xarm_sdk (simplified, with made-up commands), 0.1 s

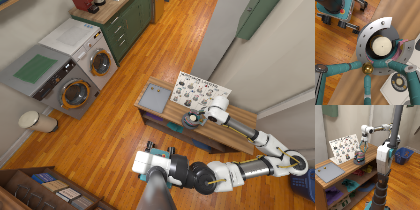R 399 -256 147, 0 0 -100, 98 -20 0, 29, tips 0 -21 199, 18 10 199, -18 10 199. Base. Camera 58 6 1012, 40 11 -91, 25 -97 -1
arm.set_servo_cartesian([398.8, -256.5, 147.4, 180.0, 0.0, 78.2])
arm.set_gripper_position(141)
arm.move_thumb(0.0, -21.0, 199.2)
arm.move_index(18.3, 10.2, 199.1)
arm.move_middle(-17.9, 10.4, 199.2)
base.move(0.0, 0.0, 0.0)

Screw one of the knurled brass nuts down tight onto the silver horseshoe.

arm.set_servo_cartesian([399.2, -255.8, 146.9, 180.1, -0.1, 113.5])
arm.set_gripper_position(149)
arm.move_thumb(0.0, -20.6, 199.2)
arm.move_index(19.1, 11.2, 199.1)
arm.move_middle(-18.1, 10.4, 199.1)
base.move(0.0, 0.1, 0.0)
